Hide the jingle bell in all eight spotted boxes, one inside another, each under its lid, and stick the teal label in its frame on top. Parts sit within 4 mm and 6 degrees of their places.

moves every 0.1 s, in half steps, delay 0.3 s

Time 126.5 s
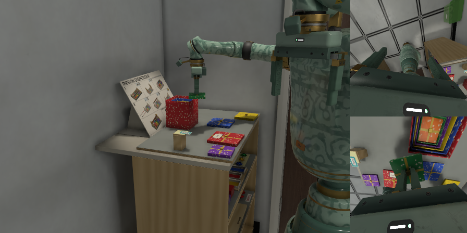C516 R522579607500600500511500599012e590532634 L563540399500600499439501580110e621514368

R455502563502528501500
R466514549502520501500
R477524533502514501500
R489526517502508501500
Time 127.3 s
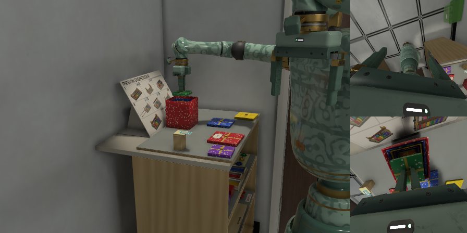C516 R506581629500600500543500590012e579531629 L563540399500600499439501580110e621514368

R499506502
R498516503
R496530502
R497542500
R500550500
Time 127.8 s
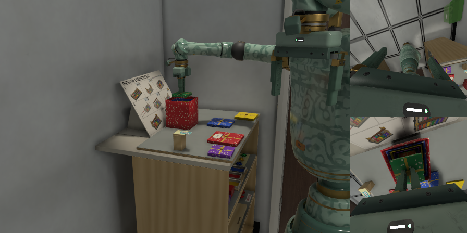C516 R506583629500600500543500590012e579531628 L563540399500600499439501580110e621514368

R502550501
R502540501
R502530501
R501524498
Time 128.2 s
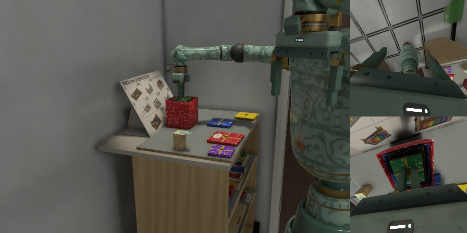C516 R505591629500600500543500590012e578534628 L563540399500600499439501580110e621514368

R503522500
R500520500
R502516501
R500508500
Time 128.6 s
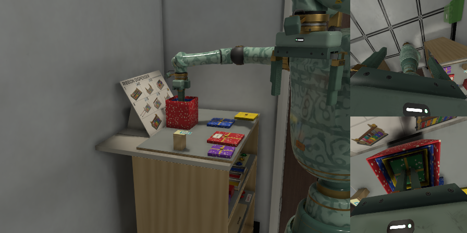C516 R505599629500600500543500590012e578537628 L563540399500600499439501580110e621514368

hold
hold
R500500500500500500510
R500500500500500500508
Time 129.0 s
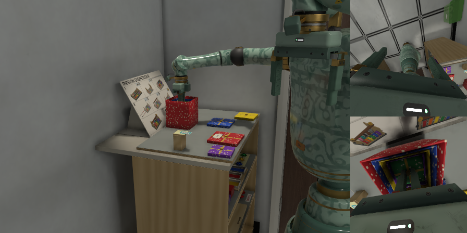C516 R505602629500600500543500590012e578538628 L563540399500600499439501580110e621514368

hold
hold
R503494500
R503484500
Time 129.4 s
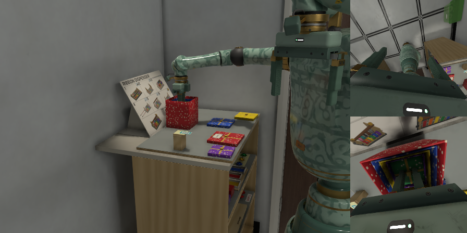C516 R505602629500600500543500590020e578538628 L563540399500600499439501580110e621514368

R502464501
R500442500
R502434494
R506440489
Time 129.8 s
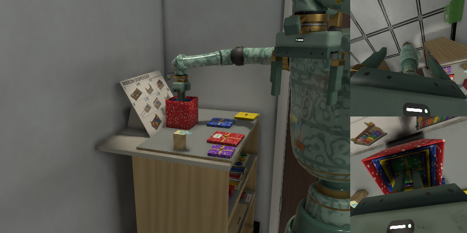C516 R505600629500600500543500590020e578537628 L563540399500600499439501580110e621514368

R512456472500500500508
R520470449e515482510
R529478426498498499500
R537480409
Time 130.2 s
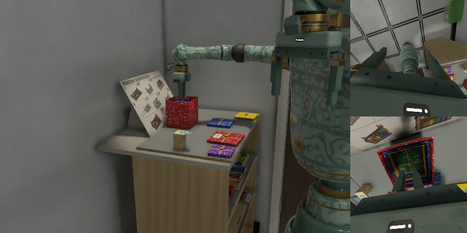C516 R506589628500600500543500590020e579534629 L563540399500600499439501580110e621514368

R541484397500498500500
R542492396500498500500
R542502393498498499500
R542516393498498499500
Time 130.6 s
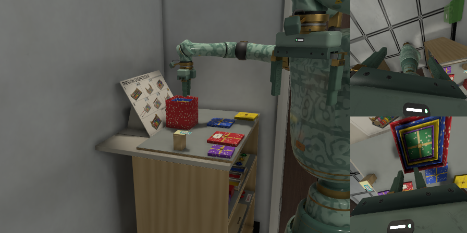C516 R512583611500600500542500591028e583531631 L563540399500600499439501580110e621514368

R541526394498498499500
R542532396498498499500
R541534397498498499500
R541536397498498499500
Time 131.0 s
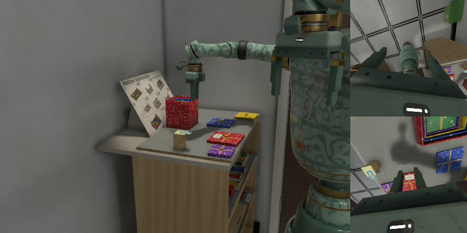C516 R521584589499600501541500591028e582531631 L563540399500600499439501580110e621514368

R538540397498498499500
R538542397
R539544400500498500500
R539546403
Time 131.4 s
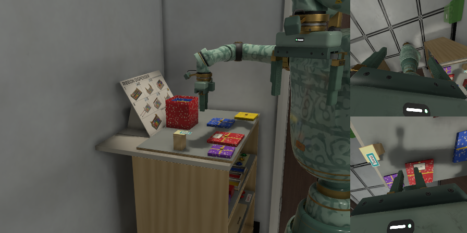C516 R530591567500600500539500592028e575532626 L563540399500600499439501580110e621514368

R536546406
R533546414497498500500
R528546430
R519546457
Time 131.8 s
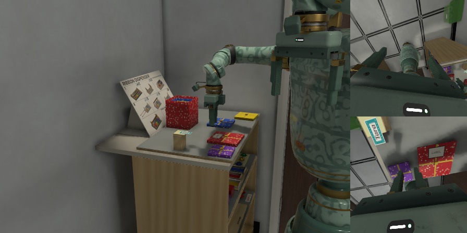C516 R538601547500600501538499592028e564534616 L563540399500600499439501580110e621514368

R510542477500498500500
R503534492
R501522498
R500510500
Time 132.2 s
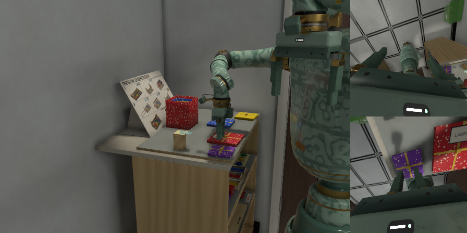C516 R543611534500600500538500593028e555540605 L563540399500600499439501580110e621514368

hold
hold
hold
R502504501
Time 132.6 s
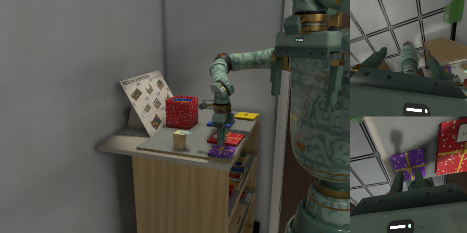C516 R543615533500600500537500593028e555543603 L563540399500600499439501580110e621514368

R503512502
R505524504
R505530504
R503526502
R500518500
hold
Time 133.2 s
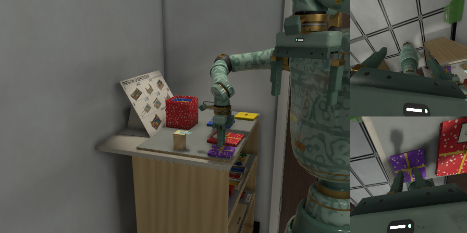C516 R544618534500600500537500593028e555545604 L563540399500600499439501580110e621514368

hold
hold
R502500501500500500472
hold
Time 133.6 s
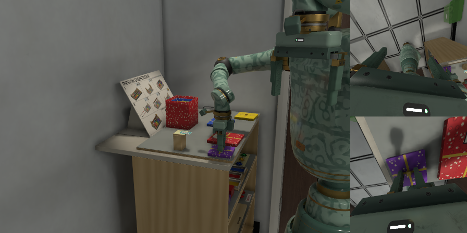C516 R544622534500600500537500593028e555547603 L563540399500600499439501580110e621514368

hold
hold
hold
hold
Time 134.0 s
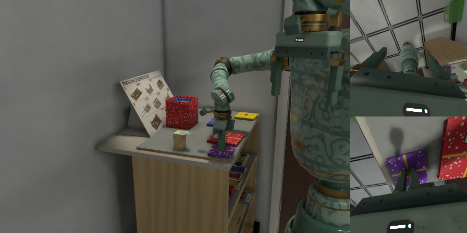C516 R544622534500600500537500593012e555547603 L563540399500600499439501580110e621514368

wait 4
R502490501
R500478503
R497462508
R495450516
R487442536
R480438553
R476434568498502499500
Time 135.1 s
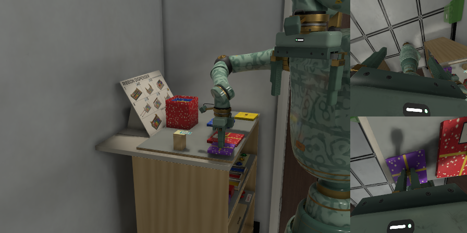C516 R544618535500600500537500593012e555545604 L563540399500600499439501580110e621514368

R473432576
R470434579
R469436580503502500500
R468438582
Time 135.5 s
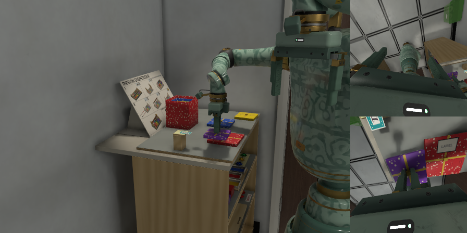C516 R540605545500600500537500593012e562537614 L563540399500600499439501580110e621514368

R467442583
R468446585500502500500
R467448586
R467450586
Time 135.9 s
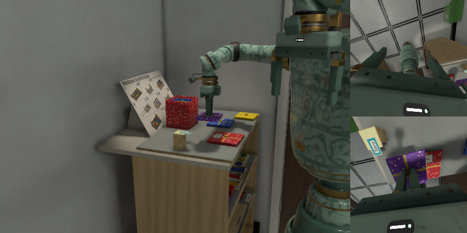C516 R533591562500600500538500592012e572531624 L563540399500600499439501580110e621514368

R467454586502502501500
R465470589
R464484594503504500500
R461494597
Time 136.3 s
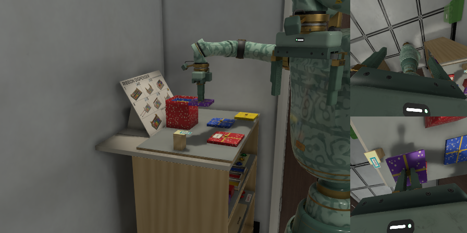C516 R526581578500600499539501592012e580529629 L563540399500600499439501580110e621514368

R461500600500502500500
R461504600500502500500
R461504600502502501500
R463508591
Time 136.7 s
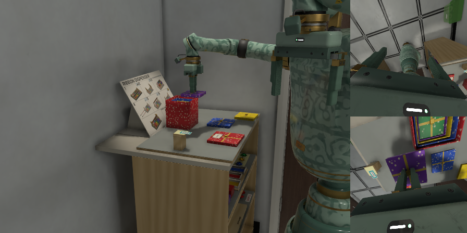C516 R518575599500600500541500591012e583529631 L563540399500600499439501580110e621514368

R468510579503502502500e480496489
R477518558
R484522539502502501500
R491526518
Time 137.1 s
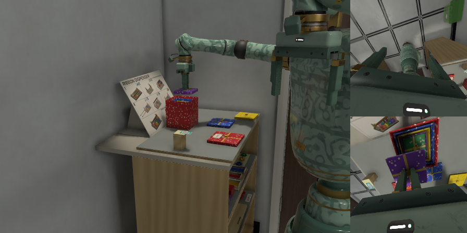C516 R509576620501600499542501591012e581530630 L563540399500600499439501580110e621514368

R495522506
R500512500
hold
hold
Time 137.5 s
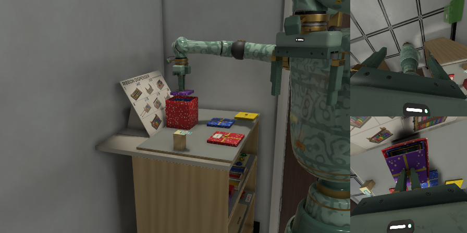C516 R506581629500600500543500590012e578530628 L563540399500600499439501580110e621514368

hold
R498508499502500501500
R498520499503500502500
R500536500
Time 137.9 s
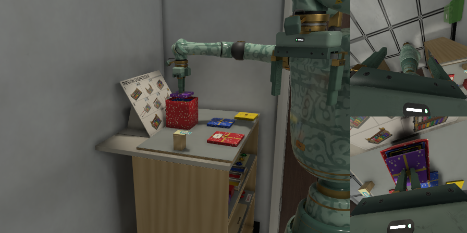C516 R506582629500600500543500590012e579531628 L563540399500600499439501580110e621514368

R500546500
R500544500
R500536500
R501530498
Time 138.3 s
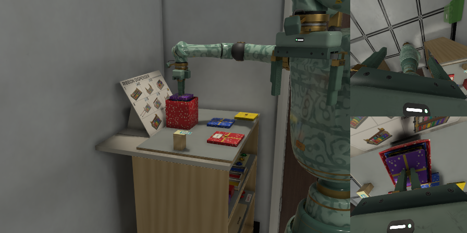C516 R505587629499600501543499590012e579532629 L563540399500600499439501580110e621514368

R501526498
R503522500
R502516501
R502508501
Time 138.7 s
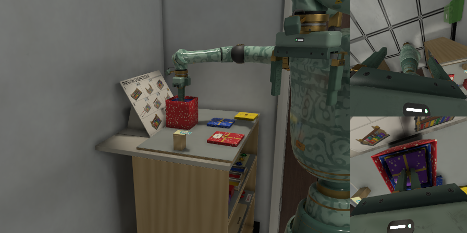C516 R505595629499600501543499590012e579535629 L563540399500600499439501580110e621514368

hold
hold
R500500500500500500510
R502500501500500500508
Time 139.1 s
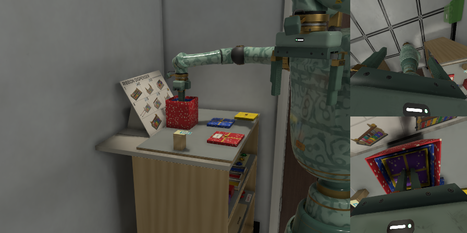C516 R505599629499600501543499590012e579536628 L563540399500600499439501580110e621514368

hold
hold
R500494500
R500484500
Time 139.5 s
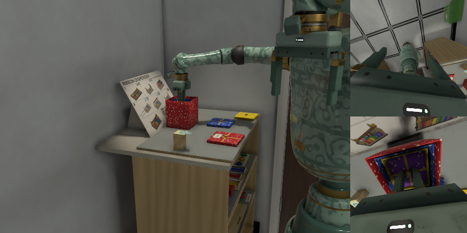C516 R505599629499600501543499590020e579536628 L563540399500600499439501580110e621514368

R501466498
R503448500
R512442502
R523452506
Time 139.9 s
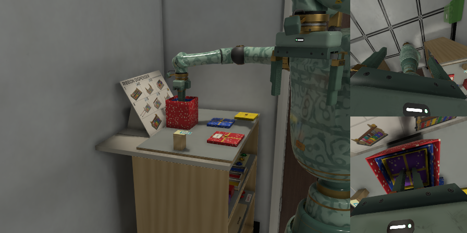C516 R505598629499600501543499590020e579536628 L563540399500600499439501580110e621514368

R546466513500502500508
R571474520
R593480528498502499500
R606482531
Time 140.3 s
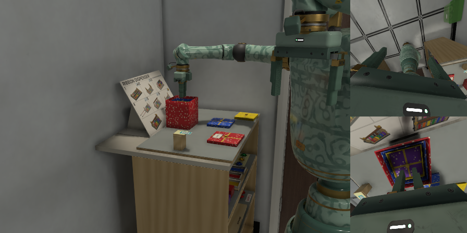C516 R507588629499600501543499590020e581533630 L563540399500600499439501580110e621514368

R609490530498502499500
R607502529
R608518532e603514515
R608528532500502497500e605518507
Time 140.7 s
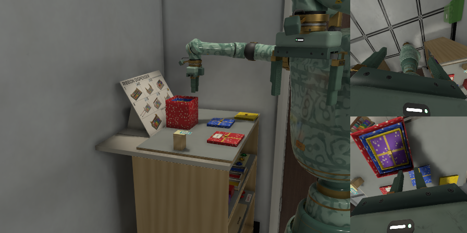C516 R525582635499600501544499590028e599533638 L563540399500600499439501580110e621514368

R606536531e601520499
R604540529498502499500e601518491
R604544529498502499500e596520485
R603544528498502499500e591518478
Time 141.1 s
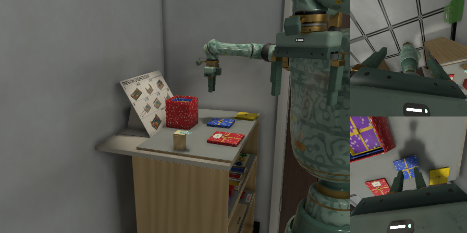C516 R548585642499600501545499589028e621536641 L563540399500600499439501579110e621514368

R600548529e589526471
R599550530498502499500e586530466
R594550526e571532465
R588548524e566532463
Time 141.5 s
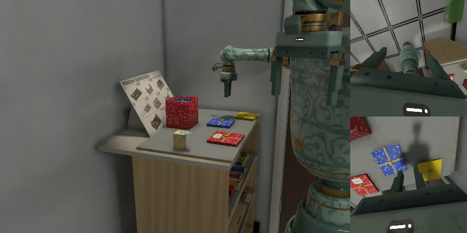C516 R567592648499600501546500589028e642540638 L563540399500600499439501580110e621513368

R571550520e551530469
R544550512501502498500e526528477
R523546506e510524487
R509536502e503520492
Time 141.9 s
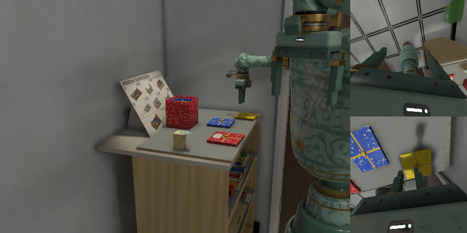C516 R589604655500600500547500588028e658547630 L563540399500600499439501580110e621514368

R502520501
R500508500
hold
hold
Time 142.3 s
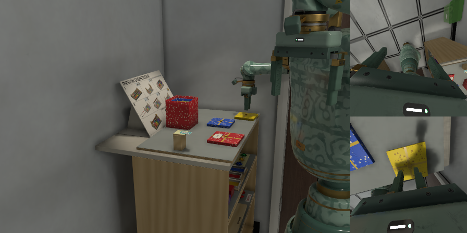C516 R596614656500600500548500588028e662552627 L563540399500600499439501580110e621514368

hold
R500504503
R498512506
R498520506499500502500
R498526503
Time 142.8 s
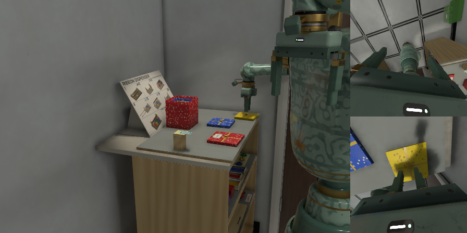C516 R596615656500600501548499588028e662553626 L563540399500600499439501580110e621514368

R499524502
R499516502
R500508500
hold
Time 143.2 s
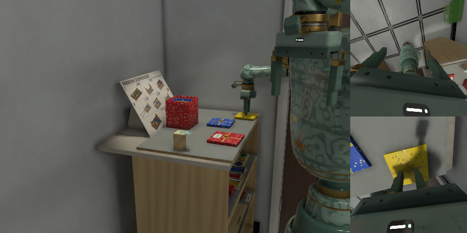C516 R595619657500600500548500588028e661555627 L563540399500600499439501580110e621514368

hold
R500498500500500500472
hold
hold
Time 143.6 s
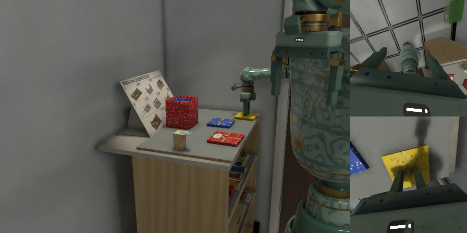C516 R595621658500600500548500588028e661556627 L563540399500600499439501580110e621514368

hold
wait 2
R502490501e500500500
R500476500e503496500
R492460497e497482508
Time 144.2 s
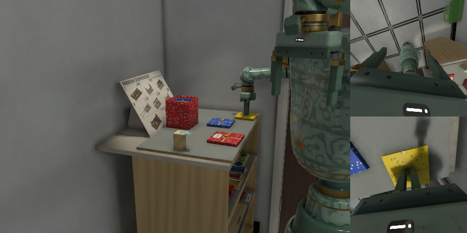C516 R595621658500600500548500588012e661555627 L563540399500600499439501580110e621514368

R481446495e490468515
R458436489e472464526
R437430483e458462533
R427428480501498498500e444458535 Le500500500
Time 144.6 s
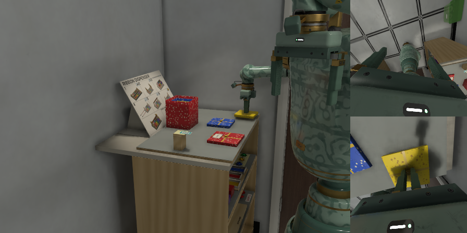C516 R595618658500600500548500588012e661554627 L563540399500600499439501580110e621514368

R422428479e434460534
R419426476500498500500e429462531
R418426478e425466527
R416430477e424472521
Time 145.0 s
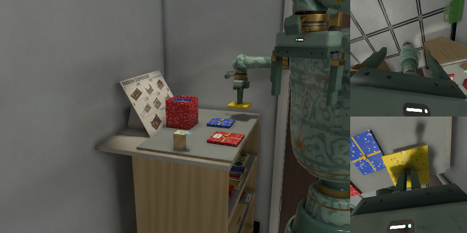C516 R583602654500600500548500588012e653546633 L563540399500600499439501580110e621514368

R416432477500498500500
R416436477
R416440477502498501500
R413458477
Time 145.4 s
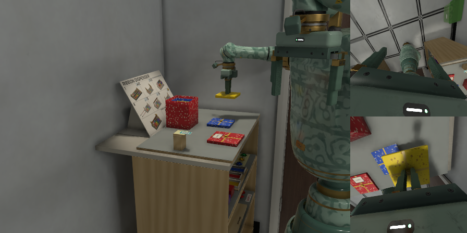C516 R565587649500600500547500588012e637538639 L563540399500600499439501580110e621514368

R408476475500498500500
R399490473500498500500
R394494472500498503500e400492481
R393500471500498503500e399490476
